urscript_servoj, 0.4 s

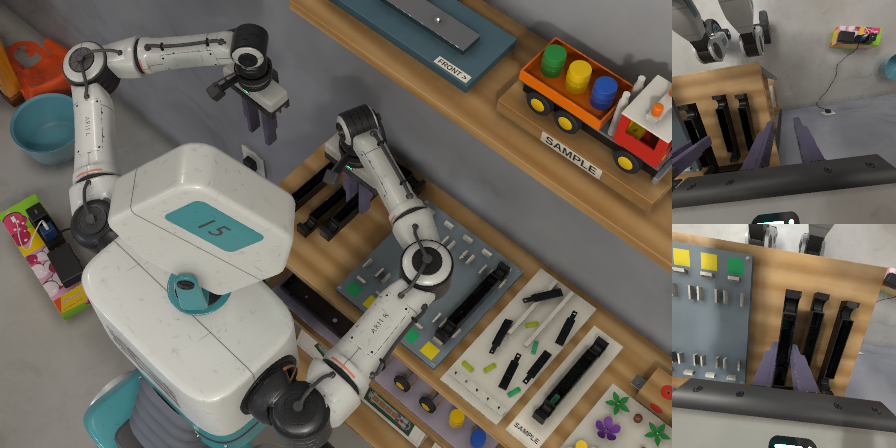R joints 94 -1 -88 69 93 -94 -112, 483 56 60, 0 0 -100, -3 100 0, 23. L joints 106 56 -90 104 102 -101 50, 439 276 131, 0 0 -100, -2 100 0, 36. Torso joints 250. Base. Camera -254 -656 1734, 35 37 -86, 70 -71 -2
servoj([1.6443, -0.0116, -1.5288, 1.1965, 1.6220, -1.6338, -1.9588]) # right
rq_move(209) # right
servoj([1.8528, 0.9739, -1.5627, 1.8138, 1.7870, -1.7667, 0.8798]) # left
rq_move(183) # left
set_torso([0.250])
set_base([0.000, 0.000, 0.0000])

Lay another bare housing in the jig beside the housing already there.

servoj([1.6785, 0.1128, -1.5095, 1.3066, 1.6579, -1.6686, -1.4685]) # right
rq_move(221) # right
servoj([1.8583, 0.9721, -1.5602, 1.8102, 1.7911, -1.7725, 0.8795]) # left
set_torso([0.247])
set_base([0.000, 0.000, -0.0003])
